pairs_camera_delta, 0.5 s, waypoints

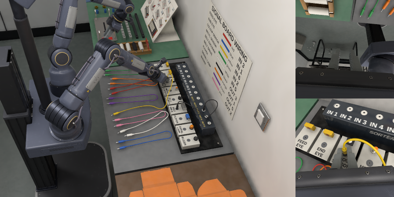R 107 -115 1824, 53 16 84, 63 58 -51, 10. L -241 -363 1840, -57 64 51, 21 72 -66, 22. Base. Camera 1328, 3 -68 -73

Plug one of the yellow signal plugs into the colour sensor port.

R: position x=+0 y=+8 z=+8 rotation rx=-0.1 ry=+0.0 rz=+0.0 grip=-10 | L: position x=+0 y=+0 z=+0 | base forward=+0 left=+0 turn_left=+0.0
